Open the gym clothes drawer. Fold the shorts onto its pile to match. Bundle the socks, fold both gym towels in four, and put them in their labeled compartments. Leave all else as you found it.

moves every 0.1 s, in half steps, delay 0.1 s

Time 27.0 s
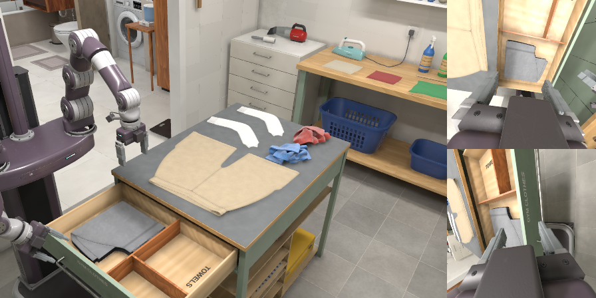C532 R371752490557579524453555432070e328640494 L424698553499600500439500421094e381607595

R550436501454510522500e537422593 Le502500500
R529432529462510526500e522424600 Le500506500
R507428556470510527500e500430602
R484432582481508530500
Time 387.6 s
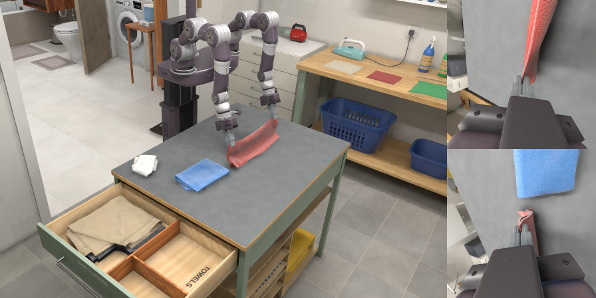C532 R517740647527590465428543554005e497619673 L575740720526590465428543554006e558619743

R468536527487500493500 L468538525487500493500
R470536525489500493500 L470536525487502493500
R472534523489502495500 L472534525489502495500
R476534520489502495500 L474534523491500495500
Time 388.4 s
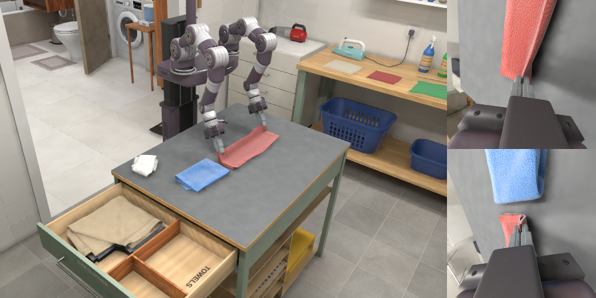C532 R505755656534581453432556547005e496642670 L563755729533581452432556548006e557643738

R481518516496500500500 L481520516496500498500
R483516516 L483516516496500500500
R485514515498502500500 L483514516
R487510511 L487510511498502500500
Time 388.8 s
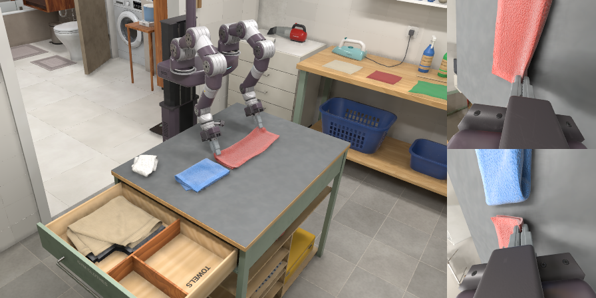C532 R502760659535579450433558546005e495649670 L559760732534579449433558546006e555652737

R491504507498500500500 L493506507
R494502505 L496502504498500500500
hold
hold
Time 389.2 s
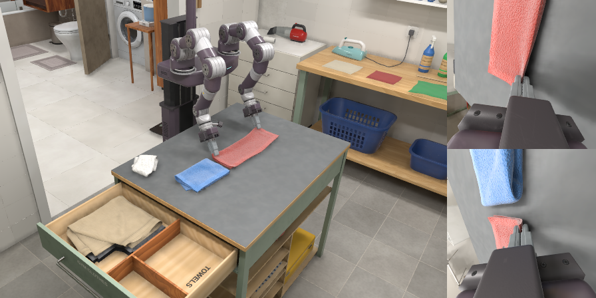C532 R500762660534579449433558545005e494652670 L558762733534579448433558546006e555655738

hold
R498496502500500500509 L498496504500500500509
R496492504500500500522 L496494504502500500522
R491490509504500504500 L491490509506500503500
R485488513511500507508 L485488513511500509508
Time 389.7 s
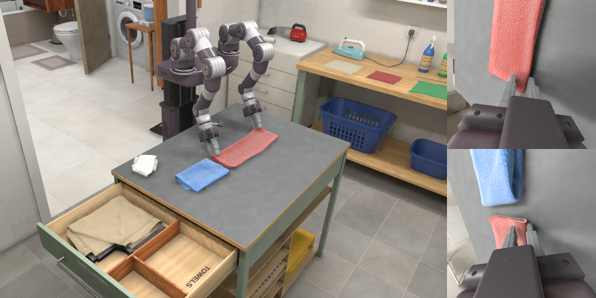C532 R499761660534579449433558545027e494651670 L557761733533579449433558546028e555654737

R482482518519500512500 L482484518517500512500
R482476520524500516506 L482478518523500514506
R482464520526500518500 L482464520528500517500
R482454520528500519506 L482454520530500519504
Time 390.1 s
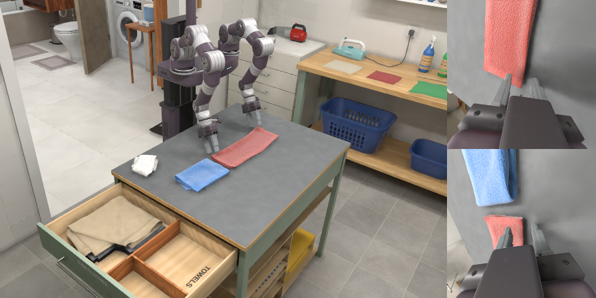C532 R496758663528587459428547552041e493642668 L554758736527587459429547552042e553645736

R485450515528498519500 L487450515528494519500
R489452511524496518507 L491454509526488520503
R490454503520494516500 L494458499522480518500
R489458495515492513507 L493462489518472516504
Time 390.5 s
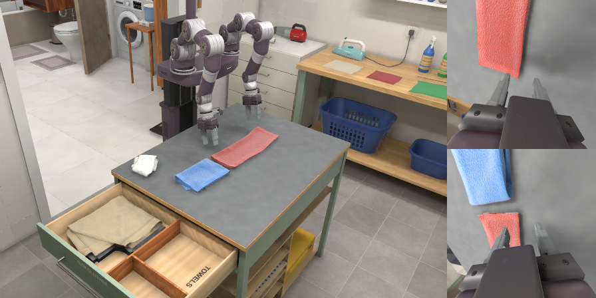C532 R493748666516596477423527558054e491625669 L551749739515596477421526556049e551626737

R487460489513490511500 L494466478515468515500
R485464487511490511507 L491468473515468515503
R487468487511490511500 L491474469513468515500
R487474487511490511504 L491482469513468515500
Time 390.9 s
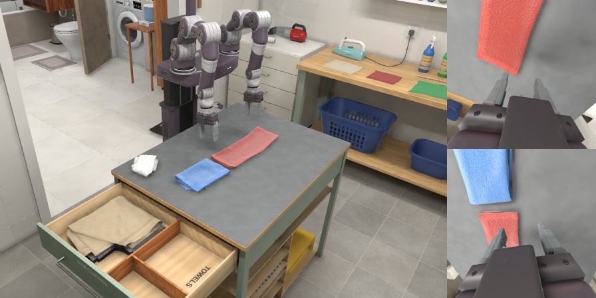C532 R490740664509599487417515554068e487614670 L550741735508599492409510540056e546615738

R489480487509490509500 L491490467509466511500
R489484487507492505503 L493494467505464508500
R489486487504494504500 L493496465502464504500
R489486489502494502503 L493498465500464502503
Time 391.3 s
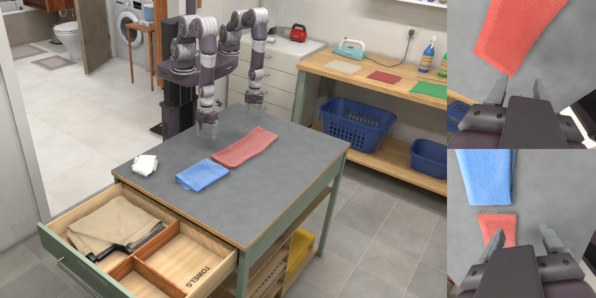C532 R488736661503600494413506549075e484609670 L548739728500600500401500516056e544612737

R491488489500494502500 L492498463500464498500
R489488489500496502503 L492498461500462498500
R491488489502496502500 L490500459500462498500
R491488489502494502500 L488500459500462500500
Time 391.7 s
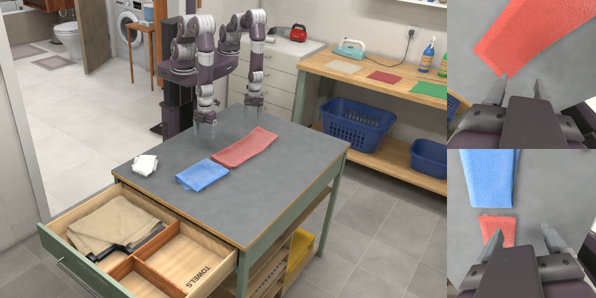C532 R486734658502600496411504546081e481607670 L546739720500600500401500489059e541613734

R491490487502494500500e493492485 L490500457498462500500e491506495
R489490487502494500505 L490500457498462500503
R491492487502494500500 L488502455500462500500
R491492489502494500503 L486502453500462500500
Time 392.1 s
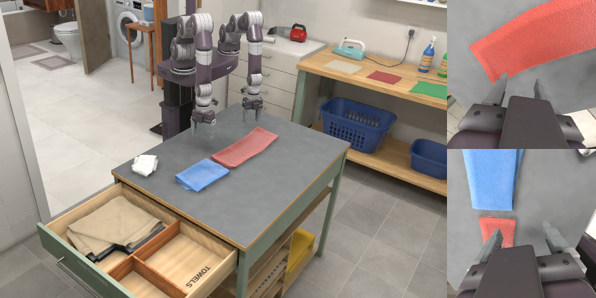C532 R484732655501600497409502542086e479605668 L544739710500600500407500463062e537615731

R491492489502494500500 L486502453498462500500
R489494489502494502503 L487502451498462500500
R489494489502494502500 L487504451498462500500
R491496489502494500500 L487504449498464500500
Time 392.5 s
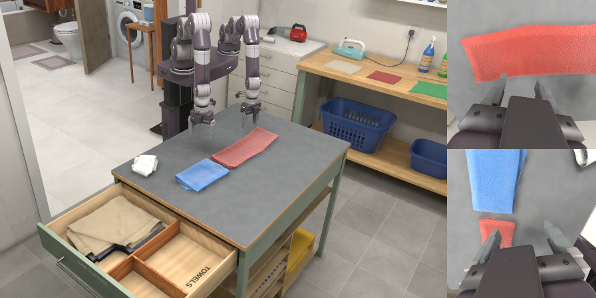C532 R482731652500600499407501538092e477604666 L541740700500600501421501438062e534619728

R493496493 L488504459500472500500
R493496495500498500500 L491504473500480500500
L495500486498490500500
L498498498498496500500
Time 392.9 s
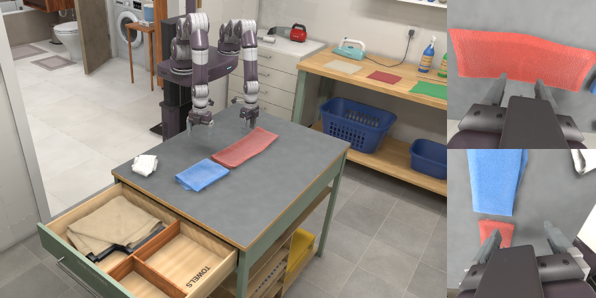C532 R480730650500600500406500535092e475604665 L539742691500600501436501423062e531624725

R500498504
hold
hold
hold
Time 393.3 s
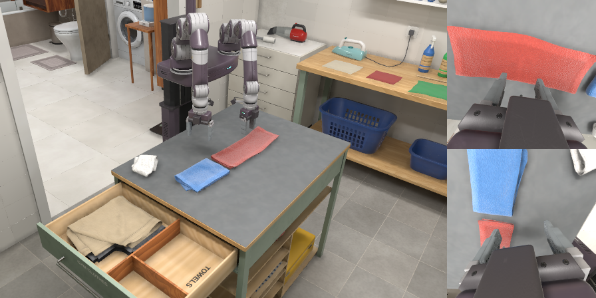C532 R480730650500600500406500535092e475604665 L539742690500600500438500422062e531624725

L502522502
L504548500
L506568501
L508574501
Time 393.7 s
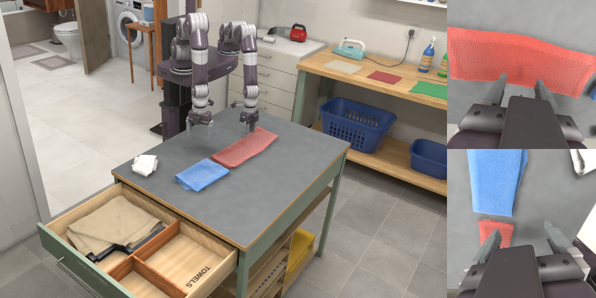C532 R480730650500600500406500535092e475604665 L539748690500600501438501422062e532629724

L506568501
L502552502
L500538502
L500530504
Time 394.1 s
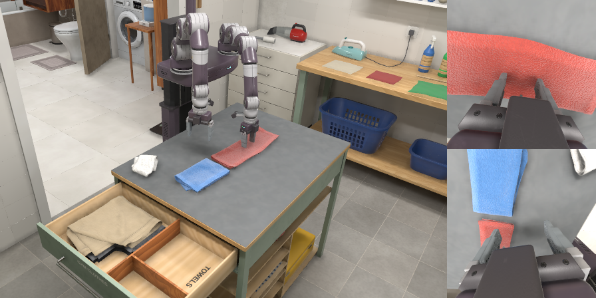C532 R480730650500600500406500535092e475604665 L540761689500600501438501422062e533642722

L500518504
L500508504
hold
hold
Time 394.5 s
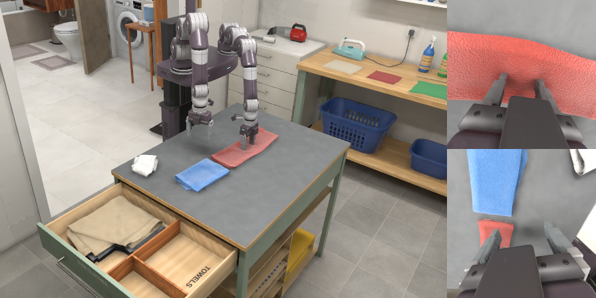C532 R480730650500600500406500535092e475604665 L540764689500600500438500422061e533645722

L500506504500500500493
hold
hold
hold
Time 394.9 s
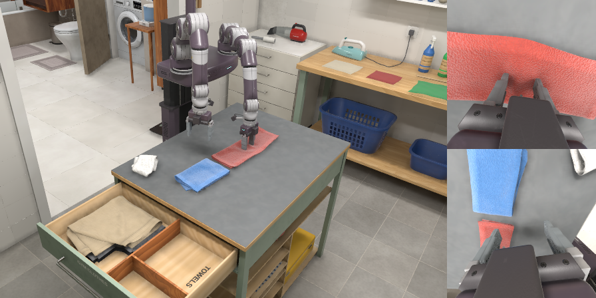C532 R480730650500600500406500535092e476605665 L540764689500600500438500422055e533645722

L498506504500500500493
hold
L501506506500500500493
hold
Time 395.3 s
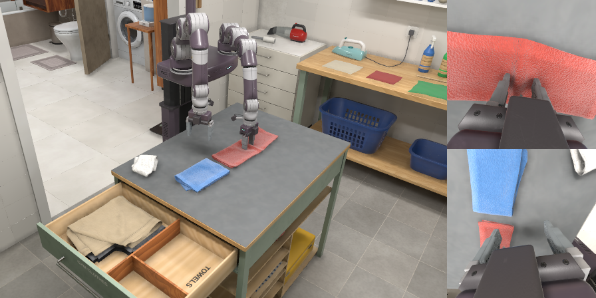C532 R480730650500600500406500535092e476604665 L540764689500600500438500422041e533645722

L499506506502500500493
hold
L501506506500500500493
hold
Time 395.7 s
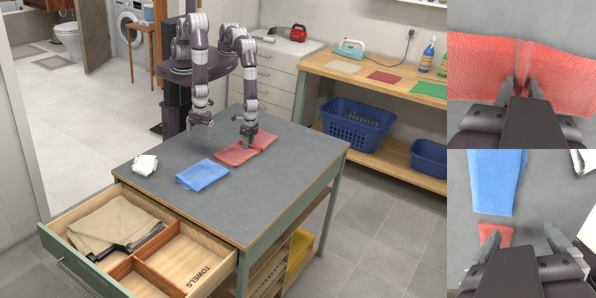C532 R480730650500600500406500535092e476604665 L540764689500600500438500422028e533645722

L499506506500500500492
hold
L499506506502500500492
hold
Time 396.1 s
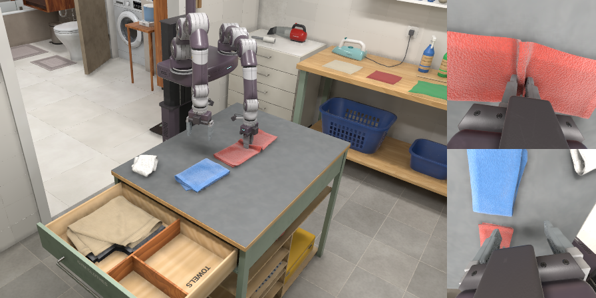C532 R480730650500600500406500535092e476604665 L540764689501600500438500422016e533645722

L498506504500500502492
L498506504500500502492
L498508504500500500494
L498508504500500500494
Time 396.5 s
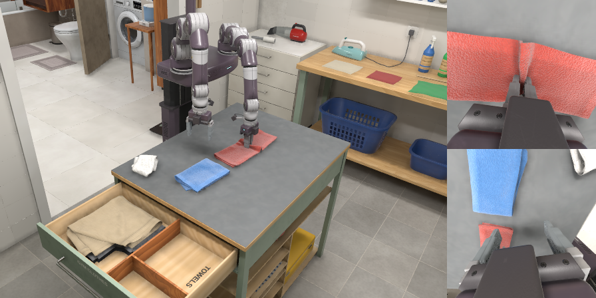C532 R480730650500600500406500535092e475604665 L540764689500600500438500422012e533645722

L498508504500500500494
hold
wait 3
L498498504
L498488504
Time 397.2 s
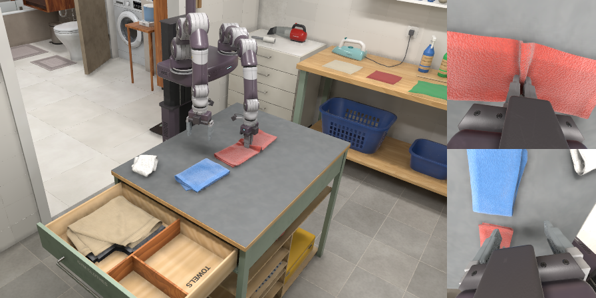C532 R480730650500600500406500535092e475605665 L540764689500600500438500422012e533645722

L498474504
L498458504
L500444504
L500434504
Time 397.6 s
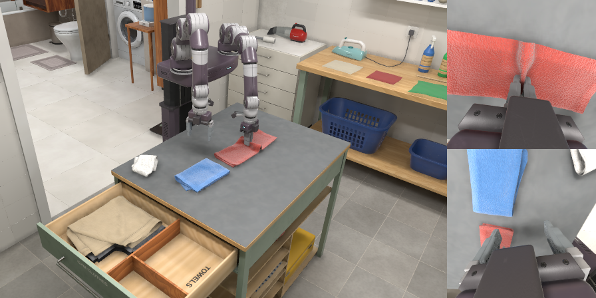C532 R480730649500600500406500535092e475604665 L540759689500600500438500422010e533640722

L500424504
L500418504
L500416504
L502414504
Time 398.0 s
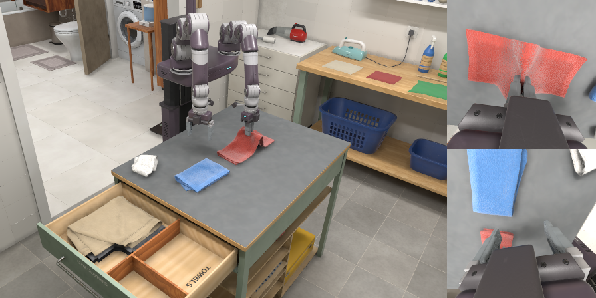C532 R480730650500600500406500535092e475604665 L540744690500600499438500422010e532627725

L503416506
L503418508
L509420513
L516420521
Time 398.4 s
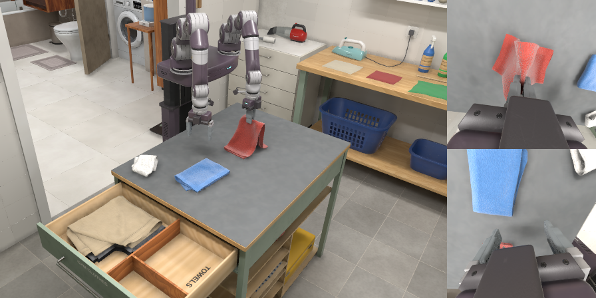C532 R480730650500600500406500535092e475604665 L541727690500600499438500422010e531613731

L525422530
L532426537
L536438543
L540452544
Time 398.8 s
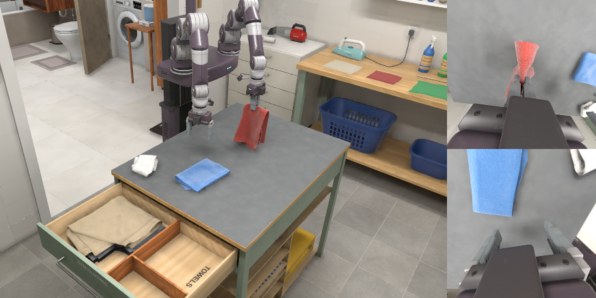C532 R480730650500600500406500535092e475604665 L545711695500600499438499422010e533600739

L543464546
L547472548
L551476551
L554480557
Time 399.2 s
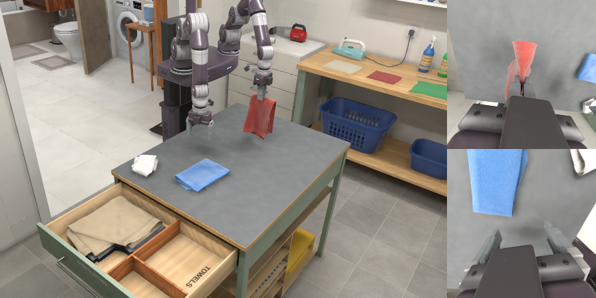C532 R480730650500600500406500535092e475604665 L554703704500600499438499422010e537593747

L558484561
L560488563
L551492551
L538496539
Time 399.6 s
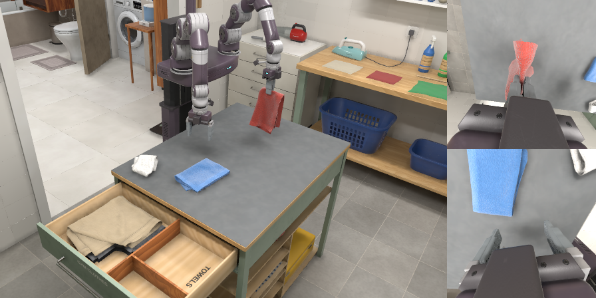C532 R480730650500600500406500535092e475604665 L566699716499600499438499422010e543589755

L520498520
L507498509
hold
hold
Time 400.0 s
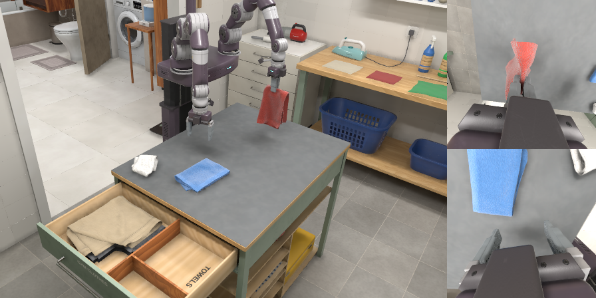C532 R480730650500600500406500535092e475604665 L571699721500600500438500422010e545588758

hold
hold
hold
hold
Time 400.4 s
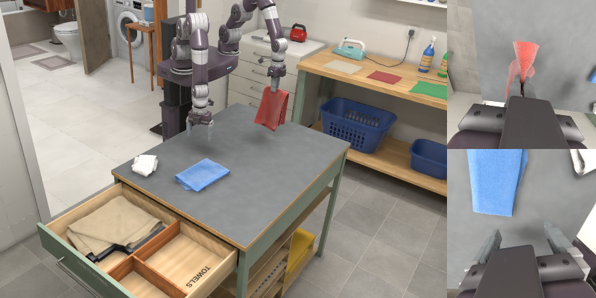C532 R480730650500600500406500535092e475604665 L571699721500600500438500422010e545588758

hold
hold
hold
hold
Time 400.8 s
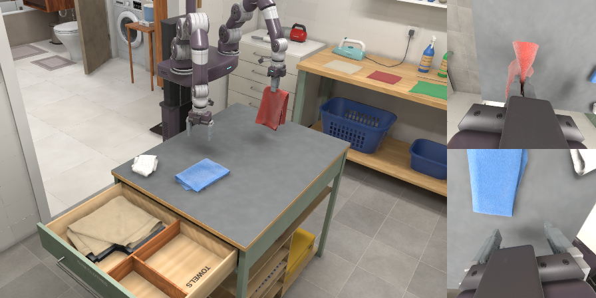C532 R480730650500600500406500535092e475604665 L571699721500600500438500422010e545588758

hold
hold
B495496500
B487488500
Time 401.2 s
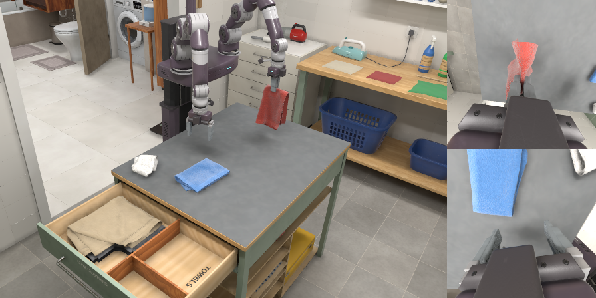C532 R480730650500600500406500535092e475604665 L571699721500600500438500422010e545588758

B478478500
B470470500
B462464500
B457459501
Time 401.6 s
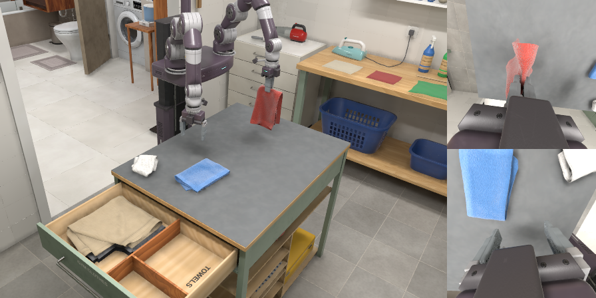C532 R469730649500600500406500535092e464604664 L561699720499600500438499422010e533588757

B454455501
B452453500
B452454500
B455457500
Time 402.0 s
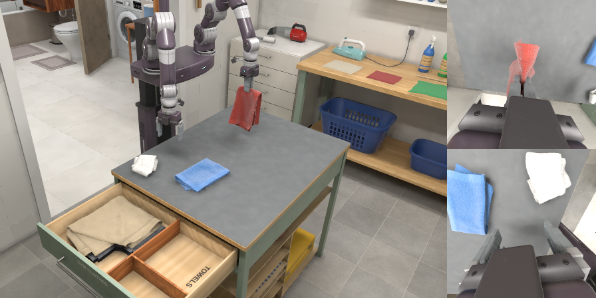C532 R443730646500600500406500535092e438604661 L534699717500600500438500422010e507588754

B459461500
B465467500
R504498504 L504500504500500500500 B473474501
B482482501
